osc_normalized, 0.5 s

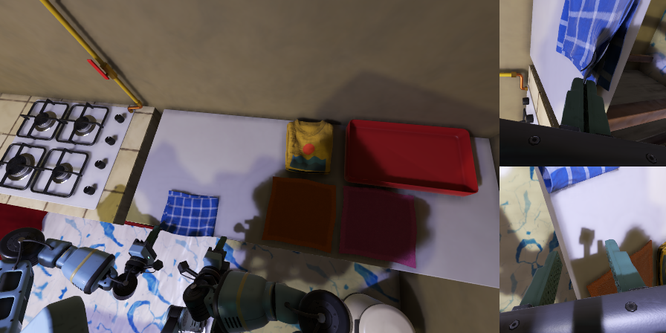R 446 -141 89, 64 1 -77, 77 0 64, 50. L 467 138 36, 90 -1 -44, -44 1 -90, 2. Base. Camera 455 -320 898, 33 16 -93, 16 -98 -11

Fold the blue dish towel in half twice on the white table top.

[0.000, 0.000, 0.000, 0.000, 0.000, 0.000, 0.10, 0.157, -0.010, 0.301, 0.000, 0.044, 0.001, 0.95, 0.000, 0.000, 0.000]
